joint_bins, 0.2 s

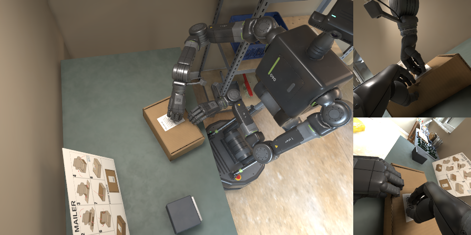R joints 45 45 -50 106 69 -67 -14, 449 -149 898, -1 -3 -100, 51 86 -3, 15, tips 15 32 124, 21 61 125, 4 62 125, -13 62 122, -28 64 109. L joints 32 -1 -90 96 -50 -96 85, 389 -114 880, 70 2 -71, -71 -2 -70, 23, tips 15 -28 124, 21 -66 125, 4 -67 126, -12 -66 121, -28 -68 110. Torso joints 331. Base. Camera 802 310 1960, -28 -37 -88, -89 45 9

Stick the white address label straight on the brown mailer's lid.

125 136 131 128 135 130 120 40 128 128 128 128 128 128 128 128 128 128 128 128 128 128 128 128 128 128 128 128 128 128 57 128 128 128 128 128 128 128 128 128 128 128 128 128 128 128 128 128 128 128
